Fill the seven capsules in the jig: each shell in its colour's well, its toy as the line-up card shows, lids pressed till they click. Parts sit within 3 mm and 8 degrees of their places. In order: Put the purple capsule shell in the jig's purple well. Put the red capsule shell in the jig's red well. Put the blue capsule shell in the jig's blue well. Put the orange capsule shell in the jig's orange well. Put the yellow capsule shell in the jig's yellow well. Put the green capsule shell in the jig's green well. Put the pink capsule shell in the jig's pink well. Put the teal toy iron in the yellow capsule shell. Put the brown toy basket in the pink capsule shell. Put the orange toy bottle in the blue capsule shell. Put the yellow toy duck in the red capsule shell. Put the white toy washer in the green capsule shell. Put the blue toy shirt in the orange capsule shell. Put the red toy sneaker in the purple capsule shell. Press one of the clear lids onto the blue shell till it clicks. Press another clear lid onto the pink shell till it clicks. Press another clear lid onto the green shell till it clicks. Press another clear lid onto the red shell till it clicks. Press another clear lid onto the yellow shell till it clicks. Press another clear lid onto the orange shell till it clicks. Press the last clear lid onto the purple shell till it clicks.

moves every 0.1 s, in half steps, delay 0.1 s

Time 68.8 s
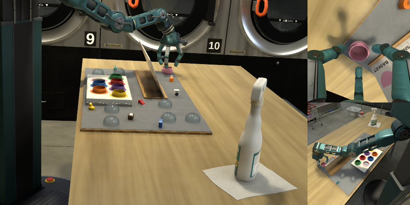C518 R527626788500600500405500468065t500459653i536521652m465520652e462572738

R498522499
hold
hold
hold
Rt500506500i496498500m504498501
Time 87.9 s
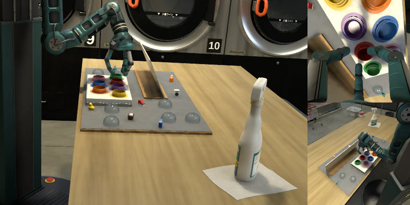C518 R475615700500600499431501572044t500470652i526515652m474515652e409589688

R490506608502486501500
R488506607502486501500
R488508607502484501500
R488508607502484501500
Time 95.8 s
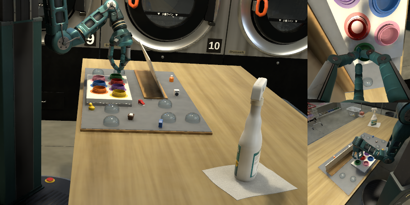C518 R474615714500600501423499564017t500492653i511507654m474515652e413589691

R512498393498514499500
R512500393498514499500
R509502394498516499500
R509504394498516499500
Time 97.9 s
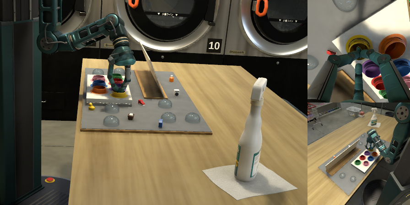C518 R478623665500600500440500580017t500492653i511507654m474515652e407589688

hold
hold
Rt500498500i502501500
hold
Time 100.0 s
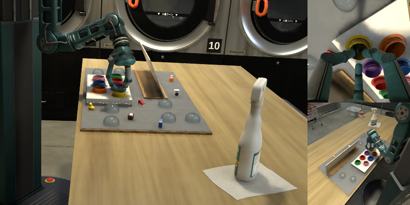C518 R478623665499600500440500580027t500482652i515509652m474515652e407589688

R511444525
R512458530
R510476522
hold
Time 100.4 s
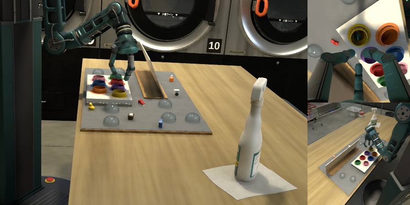C518 R480613670500600500440500580027t500482652i515509652m474515652e413589688

hold
hold
hold
R504500481500510500500t500494500i506503500m505497500
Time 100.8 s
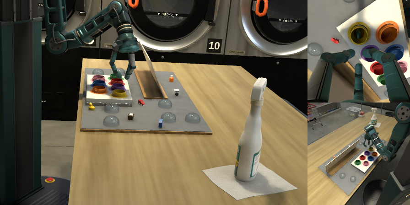C518 R481612671500600500440500580027t500482652i515509652m474515652e414589688

R507500460500518500500t500488500i510506500m501500500
R512506440500526500500i510506500m499501500
R516512426500532500500
R516516419500536500500
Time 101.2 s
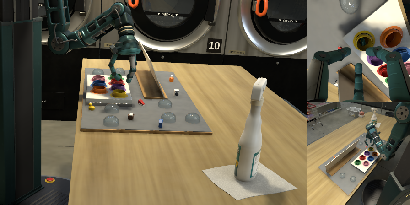C518 R483613661500600500452500588041t500471652i524514652m475515653e417588686

R517518417498536499500
R516520419498536499500
R515520420498536499500
R516520421498536499500
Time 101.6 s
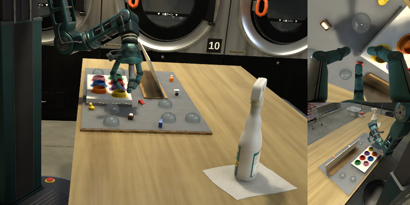C518 R486617644500600501478499597044t500470652i526515652m474515653e425587682

R516522421500536500500
R515524420499534502500
R515526423497534501500
R514522434498530499500
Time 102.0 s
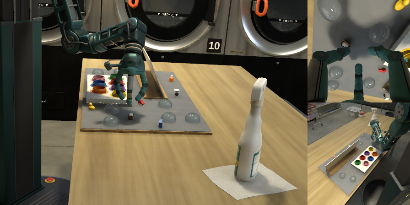C518 R489622626499600501504499600044t500470652i526515652m474515653e433584675

R510514448498524499500
R506506471498514499500
R502502489
hold
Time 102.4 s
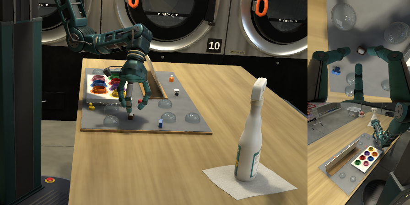C518 R491625617500600500519500598044t500470652i526515652m474515653e439580668

R499500502
hold
hold
R500516500500498500500t500505500i496498500m504497500
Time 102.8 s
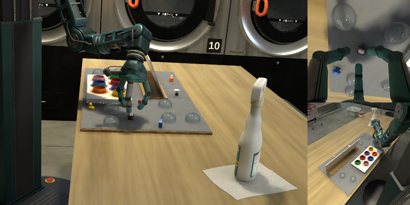C518 R491625617500600500519500598044t500470652i526515652m474515653e439581668

R500532500
R500538500500498500500
R501530498500498500500t500502499i497499499m503498499
R500518500500498500500t500500501i499499500m501500500
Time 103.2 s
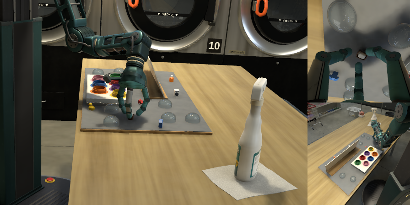C518 R491631617500600500517500599035t500475652i523513652m477513653e438581669

Rt500499500
Ri500500501
hold
Rt500503500i498499500m502499500
Rt500504500i496497500m504497500
Rt500504500
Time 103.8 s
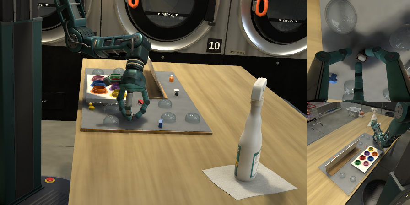C518 R491632617500600500516500599035t500474652i522513653m478513653e438581669

Rt500505500i496498500m504497500
Rt500502500i498499499m503498499
Rt500502500i497498499m503498499
Rt500502500i497498499m503498499
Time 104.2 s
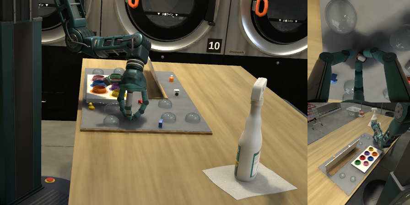C518 R491632617500600500516500599023t500480652i518510652m483510653e438581669

Rt500502499
hold
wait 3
R500502500
R500498500
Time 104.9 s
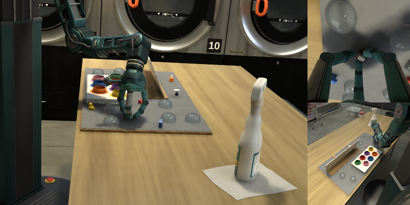C518 R491632617500600500516500599021t500482651i517510652m483510652e438581669

R500484500
R500472500
R500478500
hold
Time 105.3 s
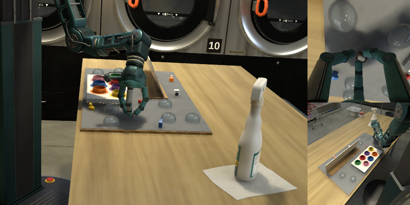C518 R491629617500600500516500599021t500482651i517510652m483510652e438581669

hold
hold
R494482515500492500500
R487464534500484500500
R475462562500474500500
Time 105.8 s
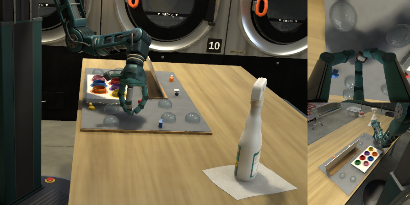C518 R491627618500600500514500599021t500482651i517510652m483510652e438581670

R467468583500468500500
R462476591502464501500
R461480593502464501500
R463484594502464501500
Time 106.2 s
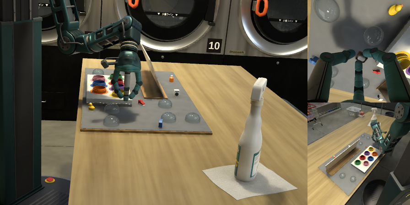C518 R484620634500600500492501600021t500482651i517510652m483510652e427586678

R463488594502464501500
R462492596502462501500
R461492598502462501500
R461494598502464501500
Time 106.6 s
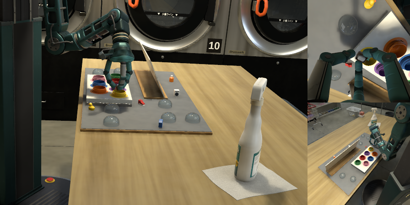C518 R476617654500600500466500594021t500482651i517510652m483510652e413589686

R462496596502464501500
R462498599503464499500
R462500599503464499500
R461502598502464501500
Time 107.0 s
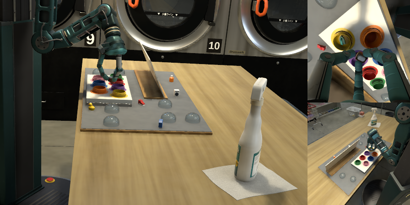C518 R468615676500600499441501581021t500482651i517510652m483510652e399588687

R462504599502464501500
R462504599502464501500
R465506595502466501500
R469508579502472501500
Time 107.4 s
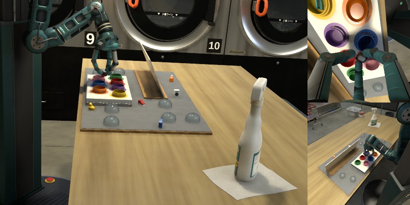C518 R461616694500600499424501565021t500482651i517510652m483510652e394587680

R479508559502480501500
R490504533502488501500
hold
hold
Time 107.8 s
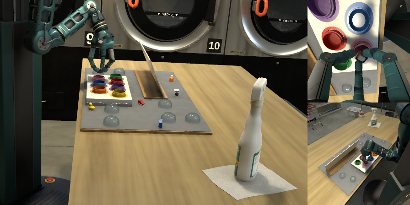C518 R455617709500600499413501549021t500482651i517510652m483510652e396587677

R500500500
R500502500
R499512502
R497522501
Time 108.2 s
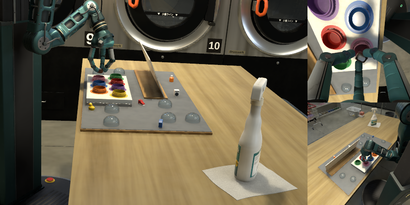C518 R455617710500600500413500549021t500482651i517510652m483510652e396587677

R497526501
R499524502
R500514500
R500506500
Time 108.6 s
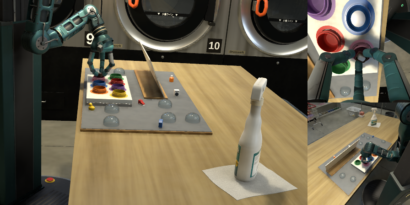C518 R454622710500600500413500549021t500482651i517510652m483510652e395587675

hold
hold
Ri501501500m499501500
hold
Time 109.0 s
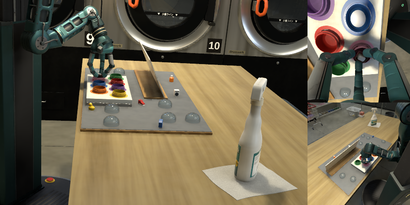C518 R454623710500600500413500549021t500482651i517510652m483510652e395587675

hold
Ri501501500m499501500
hold
hold
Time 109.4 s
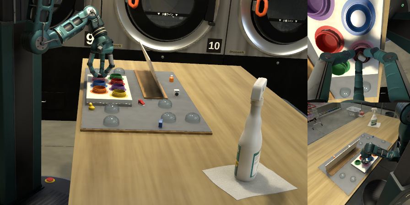C518 R454623710500600500413500549023t500482651i518511652m482510653e395587675

Ri501501500
Rm499501500
Ri501501500
hold
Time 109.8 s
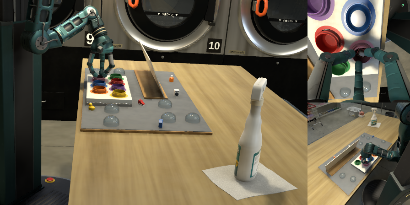C518 R454623710500600500413500549025t500482651i519511652m481511652e395587675

Rm499501500
hold
R500496500
R500474504
R499450509
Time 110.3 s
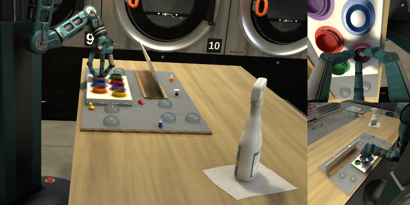C518 R454623710500600500413500549026t500482651i520511652m480511652e395587675

R496446519
R495456525
R496474519
hold
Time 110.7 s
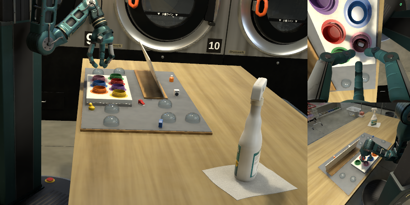C518 R454612713500600500413500549026t500482651i520512652m480512652e400588680

hold
R500500500
R502498501t500493501i501501500m499501500
R514482499500492500500t500487501i506504500m494504500
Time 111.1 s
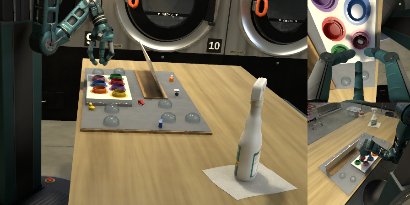C518 R454611714500600500413500549026t500482651i520512652m480512652e402588681

R532466498500484500500
R553454501500474500500
R569452509500468500500
R578454525501466498500
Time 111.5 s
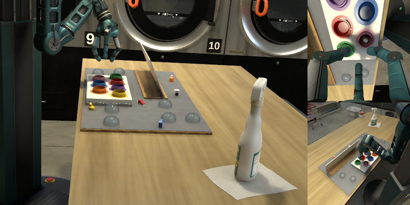C518 R460605714500600500408500539042t500470652i525515652m475515652e406589686

R578460544501466498500
R566466565500468500500
R553470580500472500500
R542470590500476500500
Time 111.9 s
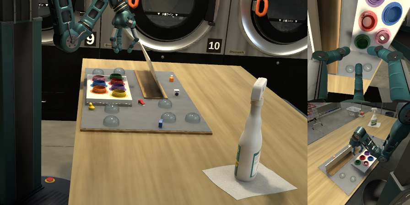C518 R476596723500600500401500515044t500469652i526515652m474515652e423587699

R538468592501478498500
R539468591501482498500
R546472588503486499500
R558482579503490499500
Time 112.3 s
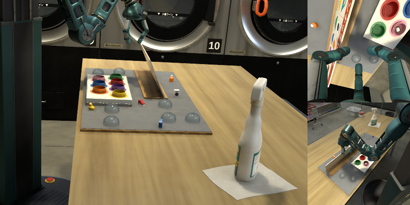C518 R485589742500600499400500498044t500469652i526515652m474515652e435581712

R572496566501494498500
R582518546
R588538529
R586556512503504499500
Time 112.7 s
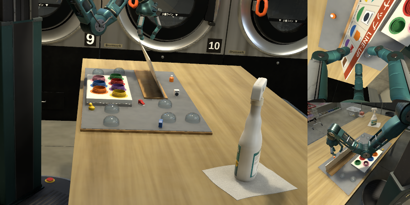C518 R500589757500600499400500493044t500469652i526515652m474515652e445573721

R582566500503506499500
R575574491501510498500
R569578485501512498500
R564580482501514498500
